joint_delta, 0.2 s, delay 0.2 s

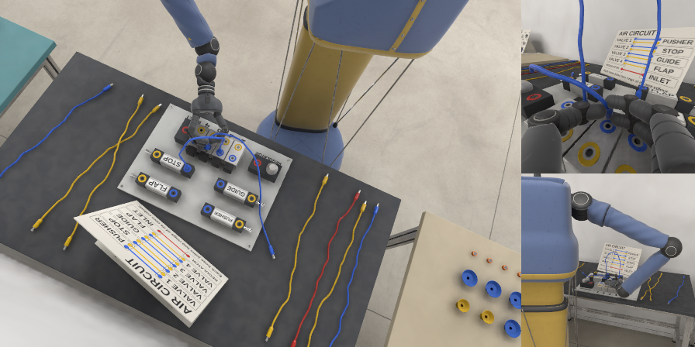R joints -45 66 -36 115 57 7 133, 385 -472 84, 97 15 -21, 15 -99 2, 1, tips 0 -14 157, 15 5 161, -15 15 162. Torso joints 921. Base. Camera 882 -366 1251, -33 7 -94, -8 99 10

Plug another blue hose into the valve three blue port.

R515491488484497505504499t500516490i500485490m500483490 B500500500
